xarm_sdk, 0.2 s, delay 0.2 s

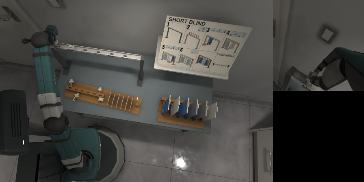R -47 654 413, -23 5 -97, 18 98 1, 3, tips 15 33 124, 16 58 126, 7 45 64. Base. Camera 375 97 1316, 2 27 -96, 100 -3 1
arm.set_servo_cartesian([-47.2, 653.8, 413.0, 179.4, -13.7, 170.0])
arm.set_gripper_position(26)
arm.move_thumb(15.0, 33.5, 124.1)
arm.move_index(15.7, 57.8, 125.9)
arm.move_middle(6.8, 45.0, 64.4)
base.move(0.0, 0.0, 0.0)

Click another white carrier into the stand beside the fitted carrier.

arm.set_servo_cartesian([-46.7, 654.6, 408.8, 179.5, -14.2, 169.4])
arm.set_gripper_position(1)
arm.move_thumb(15.6, 41.4, 121.8)
arm.move_index(16.9, 49.2, 123.7)
arm.move_middle(6.8, 45.0, 64.3)
base.move(0.1, 0.0, 0.0)
